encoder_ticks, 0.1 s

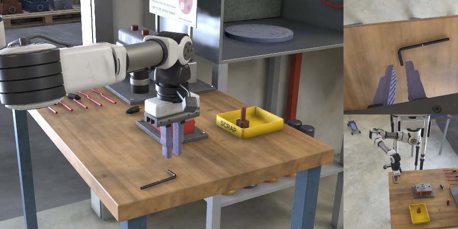R joints 90 102 -89 123 -79 84 114, 596 -190 60, 0 0 -100, -99 -14 0, 16. Torso joints 575. Base. Camera 111 -1075 528, 45 82 -36, 88 -48 1
3076,3213,1036,3449,1146,3004,3347,16,575,0,0,2048

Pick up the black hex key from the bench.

3074,3212,1033,3450,1143,3002,3352,16,575,0,0,2048
